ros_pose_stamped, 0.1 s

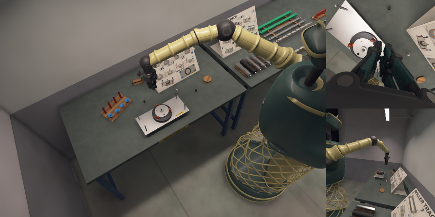R 899 158 1121, 0 -1 -100, 2 -100 1, 7. Base. Camera 266 916 2289, 34 -44 -83, -88 -47 -11
pose: {position: {x: 0.8993, y: 0.1583, z: 1.1214}, orientation: {x: 1.000, y: 0.008, z: 0.001, w: 0.007}}
gripper: {position: 0.0073}
base: {forward: 0.0000, left: 0.0000, turn_left: 0.000}

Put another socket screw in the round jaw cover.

pose: {position: {x: 0.8970, y: 0.1994, z: 1.0861}, orientation: {x: 1.000, y: 0.000, z: 0.002, w: 0.003}}
gripper: {position: 0.0000}
